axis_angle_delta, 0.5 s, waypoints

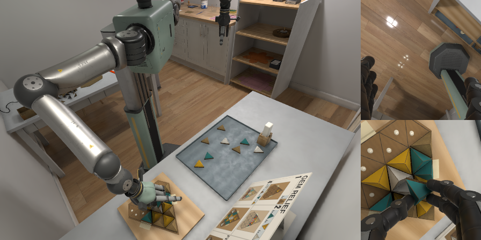R 245 -602 932, 29 21 -93, 83 43 36, 16, tips 0 -18 145, 23 17 146, 0 15 146, -23 91 139. L 366 422 1195, 0 0 -100, 0 -100 0, 126, tips 0 76 145, 23 -74 147, 0 -74 147, -23 -74 147. Base. Camera 465 -870 1653, -24 69 -68, 96 26 -7

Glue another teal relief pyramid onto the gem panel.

right position: -6.4 -4.7 -1.2; rotation: 0.24 -0.42 -0.88 8.5; gripper: 0.2; thumb: 0.0 0.5 -0.2; index: 0.0 -0.5 -0.2; middle: 0.0 -0.5 -0.2; ring: 0.0 0.4 -0.3
left rotation: -0.08 -1.00 0.04 0.1
base: 0.0 0.0 0.0
